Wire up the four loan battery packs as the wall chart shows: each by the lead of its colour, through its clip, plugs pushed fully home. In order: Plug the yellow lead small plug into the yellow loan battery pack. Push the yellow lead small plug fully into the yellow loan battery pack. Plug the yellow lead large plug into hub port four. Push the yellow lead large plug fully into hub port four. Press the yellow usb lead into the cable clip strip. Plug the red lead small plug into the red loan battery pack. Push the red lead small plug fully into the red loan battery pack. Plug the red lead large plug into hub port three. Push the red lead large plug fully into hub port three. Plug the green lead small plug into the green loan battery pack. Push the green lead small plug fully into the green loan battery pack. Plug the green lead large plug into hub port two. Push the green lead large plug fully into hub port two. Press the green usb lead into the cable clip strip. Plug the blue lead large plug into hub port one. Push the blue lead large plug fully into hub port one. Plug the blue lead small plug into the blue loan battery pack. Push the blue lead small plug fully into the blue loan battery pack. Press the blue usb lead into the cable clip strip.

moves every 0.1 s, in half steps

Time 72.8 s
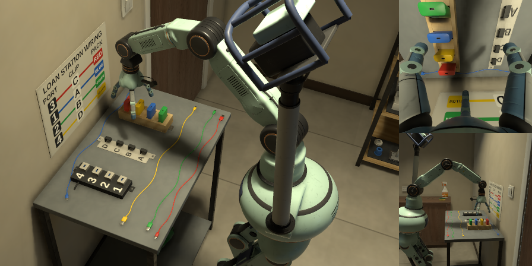C545 R453823613500600499420500440142t500418647i571541647m429541647e517722572

R538504607502494501500
R537504605502494501500
R536506606500494500500
R534514608500494500500
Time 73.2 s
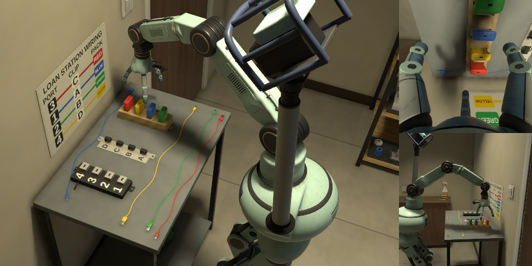C545 R462824639500600499423499436142t500418647i571541647m429541647e519729584

R527524603502494501500
R511544582502496501500
R496562560
R483570534
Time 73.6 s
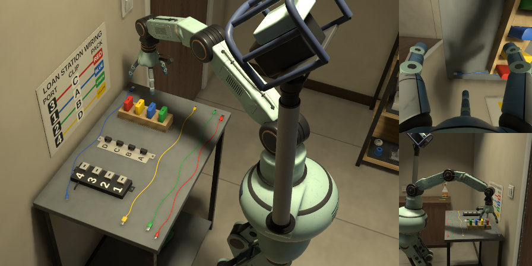C545 R465833658500600499425499433142t500418647i571541647m429541647e519745596

R479564516
R481550506
R485538505
R488530504
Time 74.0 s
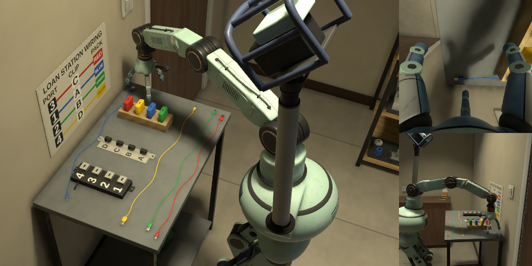C545 R462845660500600499425500433142t500418647i571541647m429541647e516758598

R490526503
R495516502
R497506501
R498502499
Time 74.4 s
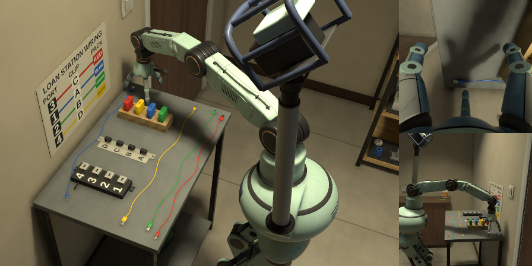C545 R460848661500600500425500434142t500418647i571541647m429541647e516762599

hold
hold
hold
R495506502
